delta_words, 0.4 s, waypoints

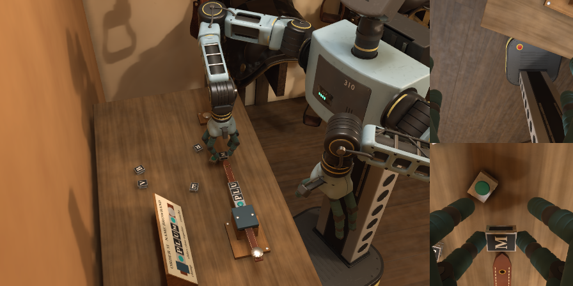R 7 1001 1003, 0 100 0, 98 0 22, 44, tips 19 -30 131, 19 30 131, -19 20 134, -19 -21 134. L 232 802 613, 0 100 0, -54 0 84, 112, tips 19 66 131, 19 -66 131, -19 -66 131, -19 66 131. Base. Camera 1071, -1 70 72, 100 1 0

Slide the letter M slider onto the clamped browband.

R right 3 down 1 near 14 tipaway 0 close 1t500500500i500500500m500489497r500512497 L right 0 B500500500
